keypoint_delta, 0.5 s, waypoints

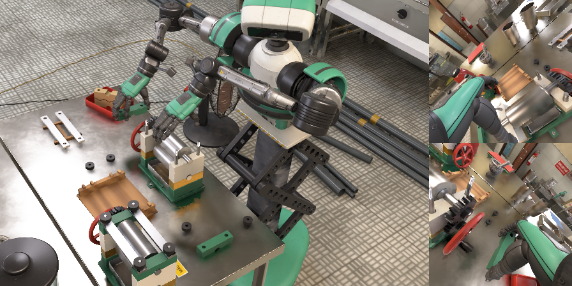R -194 1062 1482, 0 100 -1, -73 0 -68, 93, tips 14 -9 124, 21 86 128, 4 113 123, -13 111 120, -28 98 106. L -43 960 1259, 1 100 -1, 85 0 52, 96, tips 15 22 118, 21 -115 118, 4 -116 120, -13 -116 116, -28 -112 97. Base. Camera 1183, 5 62 78, 100 -7 0

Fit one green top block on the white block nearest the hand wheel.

R538386453488500491510500511t496526503i500500500m501476503r501488503l500501500 L559507389497500498503500505t500499500i500500500m500500500r500500500l500499499 B500500500
